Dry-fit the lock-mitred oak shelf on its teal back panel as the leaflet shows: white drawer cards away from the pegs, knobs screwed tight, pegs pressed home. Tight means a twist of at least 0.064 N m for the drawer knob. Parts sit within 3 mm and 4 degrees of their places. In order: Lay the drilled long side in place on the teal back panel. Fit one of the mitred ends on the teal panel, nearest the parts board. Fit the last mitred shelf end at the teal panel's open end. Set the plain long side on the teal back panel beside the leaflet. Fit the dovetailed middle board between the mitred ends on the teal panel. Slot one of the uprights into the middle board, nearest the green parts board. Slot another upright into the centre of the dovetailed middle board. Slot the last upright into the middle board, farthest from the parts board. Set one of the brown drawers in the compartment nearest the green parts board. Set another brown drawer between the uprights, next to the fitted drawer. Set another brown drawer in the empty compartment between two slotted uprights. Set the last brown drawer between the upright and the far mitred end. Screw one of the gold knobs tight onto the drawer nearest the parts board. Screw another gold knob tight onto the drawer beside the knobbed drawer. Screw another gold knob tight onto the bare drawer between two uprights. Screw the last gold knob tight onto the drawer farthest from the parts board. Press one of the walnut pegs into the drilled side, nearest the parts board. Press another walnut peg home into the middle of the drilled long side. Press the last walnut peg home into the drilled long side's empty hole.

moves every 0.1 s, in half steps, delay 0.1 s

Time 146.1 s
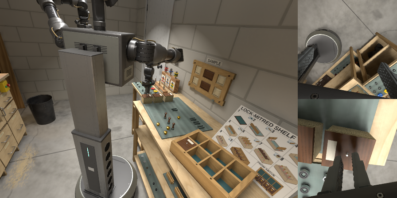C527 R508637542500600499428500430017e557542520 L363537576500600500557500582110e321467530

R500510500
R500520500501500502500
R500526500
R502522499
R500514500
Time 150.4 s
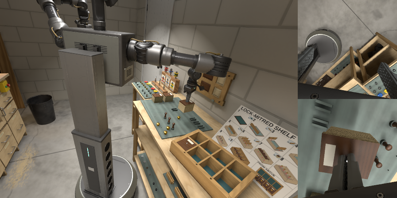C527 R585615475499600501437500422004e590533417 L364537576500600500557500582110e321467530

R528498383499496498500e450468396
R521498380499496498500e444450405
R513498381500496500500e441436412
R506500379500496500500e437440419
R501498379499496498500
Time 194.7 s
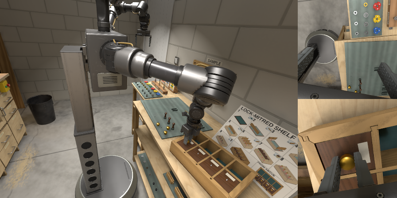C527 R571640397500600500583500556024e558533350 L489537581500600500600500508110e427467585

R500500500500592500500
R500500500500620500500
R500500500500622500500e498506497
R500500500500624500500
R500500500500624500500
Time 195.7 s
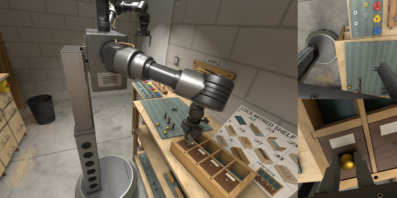C527 R571640397500600500542500409024e557538348 L489537581500600500600500508110e427467585

R500502500500624500500
R500502500500622500500e498506497
R500502500500622500500
R500502500500622500500
R500502500500624500500
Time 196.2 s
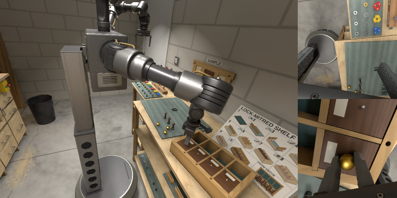C527 R571640397500600500444500417024e556540347 L489537581500600500600500508110e427467585

R500502500500624500500e497506495
R500502500500624500500
R500502500500624500500
R500502500500622500500
R500502500500622500500e497510499
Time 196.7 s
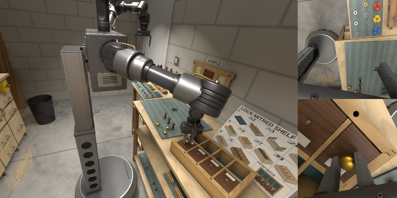C527 R571640397500600500400500507024e555542346 L488537581500600500600500508110e427467585

R500502500500618500500
R500502500500594500500
R500502500500564500500
R500502500500544500500
R500502500500540500500
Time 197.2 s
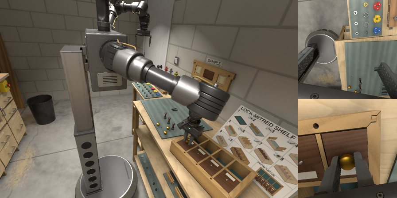C527 R571640397500600500439500580024e554544345 L488537581500600500600500508110e427467585

R500502500500540500500e501500502
R500502500500546500500
R500502500500570500500
R500502500500592500500
R500502500500572500500
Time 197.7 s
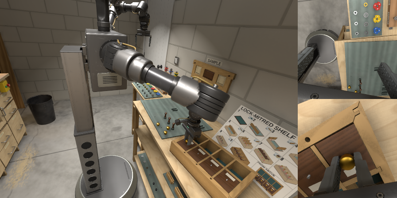C527 R571640397500600500476500597024e554545345 L488537581500600500600500508110e427467585

hold
R500502500500506500500
hold
hold
R500502500500498500509
hold
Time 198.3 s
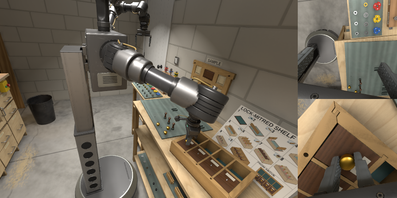C527 R571640397500600500509500600024e554546345 L488537581500600500600500508110e427467585

hold
hold
R498500501500476500500
R498500501500434500500e504490502
R500498500500400500500
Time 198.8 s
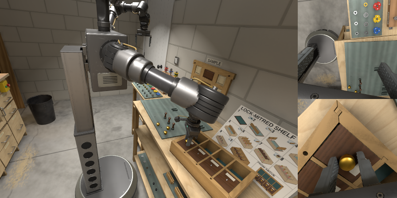C527 R571640397500600500498500600033e554546345 L489537581500600500600500508110e427467585

R500498500500386500500
R500500500500384500500
R500500500500384500500e504488502
R499500498500382500500
R500500500500382500500
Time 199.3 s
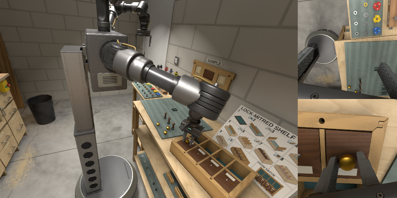C527 R571640397500600500417500556033e555544346 L489537581500600500600500508110e427467585

R500500500500384500500
R500500500500384500500e503488501
R499500498500384500500
R500500500500384500500
R500500500500384500500
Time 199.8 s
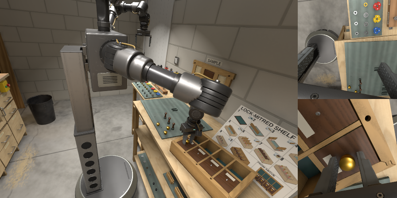C527 R571640397500600500407500462033e555542346 L489537581500600500600500508110e427467585

R500500500500384500500
R500500500500384500500e505484504
R500500500500384500500
R501498502502382499500
R498498501500382500500
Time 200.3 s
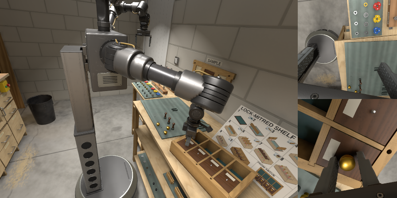C527 R571640397500600500480500402033e556539347 L489537581500600500600500508110e427467585

R500500500500384500500
R500500500500384500500
R500500500500384500500e504486502
R500498500500384500500
R500500500500384500500
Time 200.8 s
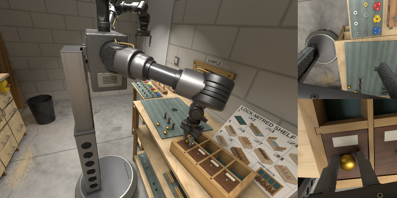C527 R571640397500600500571500429033e557538348 L489537581500600500600500508110e427467585

R500500500500384500500
R499500498500384500500e503488505
R499500498500382500500
R500500500500382500500
R498500501500382500500
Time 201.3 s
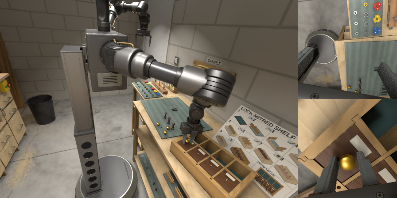C527 R571640397500600500598500520033e558535349 L489537581500600500600500508110e427467585

R500498500500384500500e504484507
R500500500500384500500
R500500500500406500500
R500500500500448500500
hold
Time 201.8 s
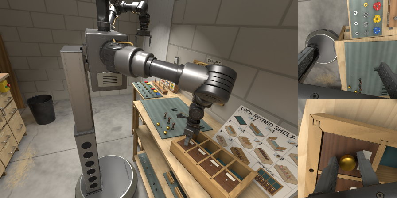C527 R571640397500600500547500588033e559532351 L489537581500600500600500508110e427467585

R500500500500498500500
hold
R500500500500500500489
hold
hold
hold
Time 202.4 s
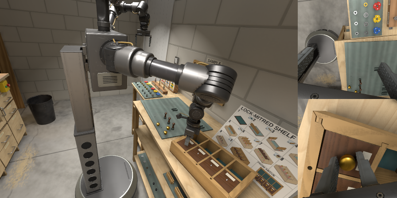C527 R571640397500600500544500590024e559532351 L489537581500600500600500508110e427467585

R500500500500508500500
R500500500500544500500
R500500500500584500497
R500500500500610500500
R500500500500618500500e498508497
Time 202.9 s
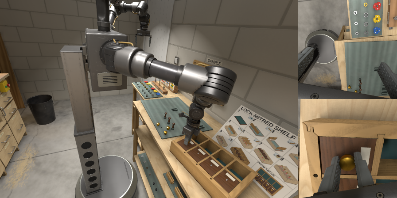C527 R571640397500600500573500569024e558533350 L489537581500600500600500508110e427467585

R500500500500618500500
R500500500500618500500
R498500501500616500500
R500500500500618500500e498508497
R500500500500618500500
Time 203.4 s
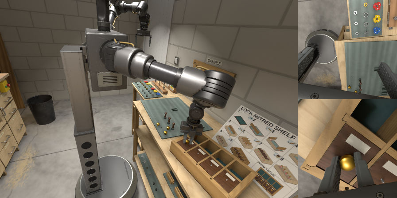C527 R571640397500600500597500477024e557536349 L489537581500600500600500508110e427467585

R500500500500618500500
R500500500500616500500
R500500500502616499500
R500500500500618500500e497506495
R500500500500612500500
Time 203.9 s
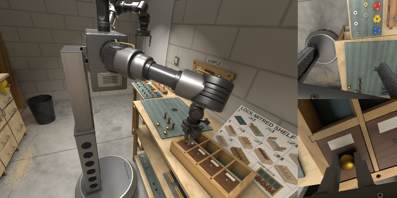C527 R571640397500600500535500406024e556538348 L489537581500600500600500508110e427467585

R498500501500588500500
R498500501500560500500
R500500500500542500500
R500500500500540500500
R500500500500538500500
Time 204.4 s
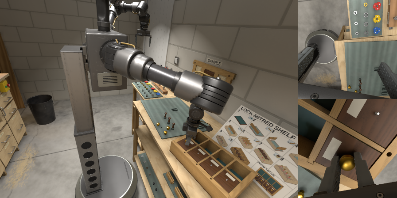C527 R571640397500600500474500403024e556540347 L489537581500600500600500508110e427467585

R500500500500544500500
R500500500500568500500e499502498
R500500500500594500500
R500500500500612500500
R500500500500616500500e498506497
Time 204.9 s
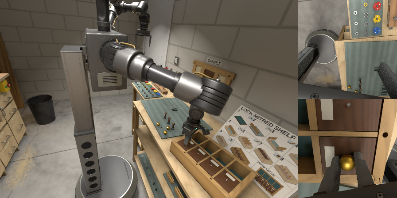C527 R571640397500600500426500433024e556541347 L489537581500600500600500508110e427467585

R500500500500616500500
R500500500500616500500
R500500500500616500500
R500500500500616500500e497504495
R500500500500616500500
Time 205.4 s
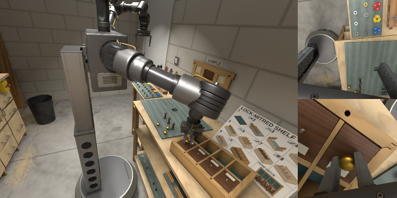C527 R571640397500600500403500524024e555543346 L489537581500600500600500508110e427467585

R500500500500618500500
R500500500500616500500
R500502500500616500500e498508501
R500502500500616500500
R500502500500610500500
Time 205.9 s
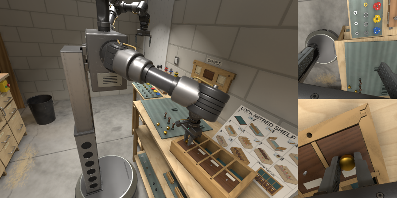C527 R571640397500600500467500594024e554545345 L489537581500600500600500508110e427467585

R500502500500572500500
R500502500500532500500
hold
hold
R500500500500500500509
hold
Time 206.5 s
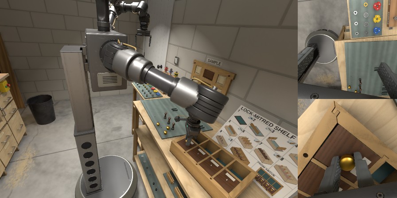C527 R571640397500600500508500600024e554546345 L488537581500600500600500508110e427467585

hold
hold
R498500501500492500500
R498500501500454500500
R500500500500414500500e504490502
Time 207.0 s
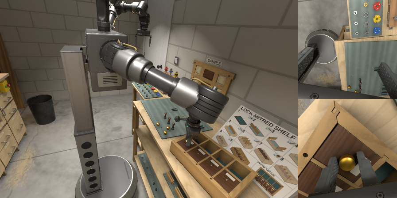C527 R571640397500600500507500600033e554546345 L489537581500600500600500508110e427467585

R500500500500390500500
R500500500500386500500
R500500500500384500500
R500500500500384500500e504488502
R500500500500384500500
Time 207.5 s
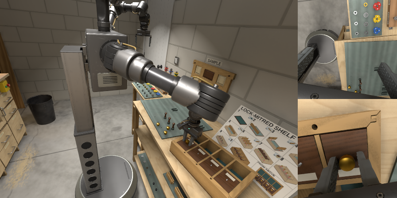C527 R571640397500600500430500572033e554545346 L489537581500600500600500508110e427467585

R500500500500384500500
R500498500500382500500
R499500498500384500500e503488501
R499500498500384500500
R500500500500382500500
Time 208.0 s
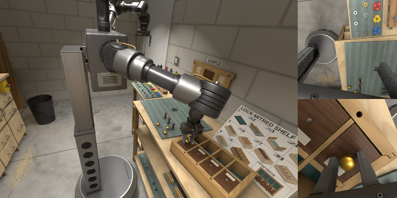C527 R571640397500600500402500481033e555542346 L489537581500600500600500508110e427467585

R498500501500382500500
R498500501500384500500e503488501
R500500500500384500500
R501498502502384499500
R500500500500384500500
